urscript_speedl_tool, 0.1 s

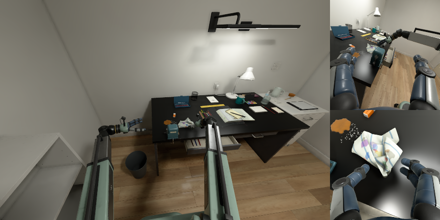R 266 732 751, -30 75 58, 89 0 46, 70, tips 0 -44 145, 12 43 146, -12 42 147. L -167 562 579, 94 7 32, 33 -25 -91, 126, tips 0 75 145, 12 -74 147, -12 -74 147. Camera 1535, 0 60 80, 100 0 0

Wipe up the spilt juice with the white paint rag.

speedl(in_tool([-0.020, 0.002, 0.067, -0.03, 0.10, -0.02]), a=5) # right
rq_move(112) # right
set_thumb([0.000, 0.000, 0.000]) # right
set_index([0.000, 0.000, 0.000]) # right
set_middle([0.000, 0.000, 0.000]) # right
speedl(in_tool([0.000, 0.000, 0.000, 0.00, 0.00, 0.00]), a=5) # left
rq_move(0) # left
set_thumb([0.000, 0.000, 0.000]) # left
set_index([0.000, 0.000, 0.000]) # left
set_middle([0.000, 0.000, 0.000]) # left
